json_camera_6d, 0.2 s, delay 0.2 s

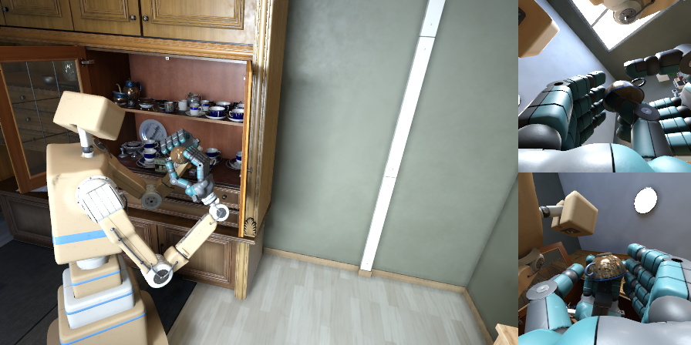R -312 -49 1232, -54 -81 -21, 84 -50 -22, 79, tips 0 -54 180, 43 51 184, 14 51 184, -14 51 184, -43 51 184. L -336 -101 1238, -5 5 -100, 51 86 2, 0, tips 0 14 179, 43 -9 182, 14 -9 182, -14 -9 182, -43 -9 182. Camera 1618, 6 -91 -41
{"right": {"position": [-0.312, -0.049, 1.232], "rotation": [-0.069, 0.298, -0.952, 0.836, -0.503, -0.218], "gripper": 0.079, "thumb": [0.000, -0.054, 0.180], "index": [0.043, 0.051, 0.184], "middle": [0.014, 0.051, 0.184], "ring": [-0.014, 0.051, 0.184], "little": [-0.043, 0.051, 0.184]}, "left": {"position": [-0.336, -0.101, 1.238], "rotation": [-0.857, 0.511, 0.065, 0.513, 0.858, 0.022], "gripper": 0.000, "thumb": [0.000, 0.014, 0.179], "index": [0.043, -0.009, 0.182], "middle": [0.014, -0.009, 0.182], "ring": [-0.014, -0.009, 0.182], "little": [-0.043, -0.009, 0.182]}}

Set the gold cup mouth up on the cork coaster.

{"right": {"position": [-0.287, -0.009, 1.237], "rotation": [-0.066, 0.296, -0.953, 0.860, -0.468, -0.205], "gripper": 0.080, "thumb": [0.000, -0.054, 0.180], "index": [0.043, 0.051, 0.184], "middle": [0.014, 0.052, 0.184], "ring": [-0.014, 0.052, 0.184], "little": [-0.043, 0.051, 0.184]}, "left": {"position": [-0.326, -0.096, 1.250], "rotation": [-0.828, 0.557, 0.065, 0.561, 0.822, 0.100], "gripper": 0.000, "thumb": [0.000, 0.007, 0.176], "index": [0.043, -0.007, 0.182], "middle": [0.014, -0.007, 0.182], "ring": [-0.014, -0.007, 0.182], "little": [-0.043, -0.007, 0.182]}}
